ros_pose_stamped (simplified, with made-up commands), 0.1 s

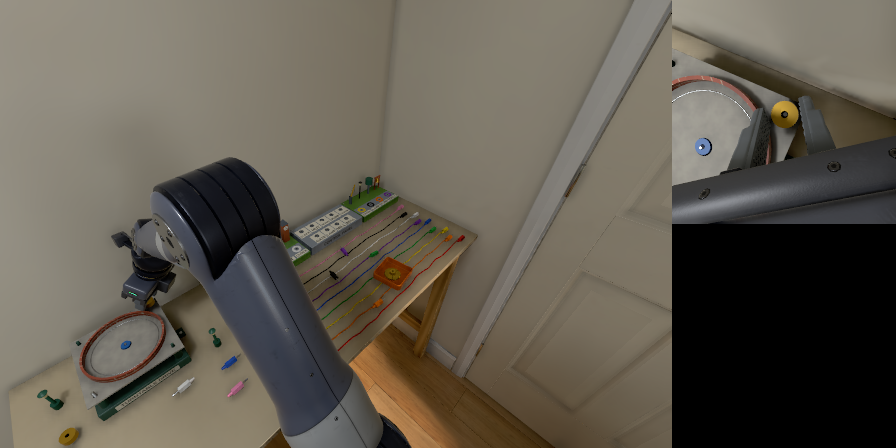R 617 134 870, 36 31 -88, 65 -76 0, 31. Base. Camera 6 97 1428, 59 -52 -62, -66 -75 0
pose: {position: {x: 0.6170, y: 0.1343, z: 0.8704}, orientation: {x: -0.909, y: -0.339, z: -0.229, w: 0.083}}
gripper: {position: 0.0307}
base: {forward: 0.0000, left: 0.0000, turn_left: 0.000}

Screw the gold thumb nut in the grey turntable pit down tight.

pose: {position: {x: 0.6172, y: 0.1340, z: 0.8686}, orientation: {x: -0.836, y: -0.492, z: -0.210, w: 0.122}}
gripper: {position: 0.0137}
base: {forward: 0.0000, left: 0.0001, turn_left: 0.000}
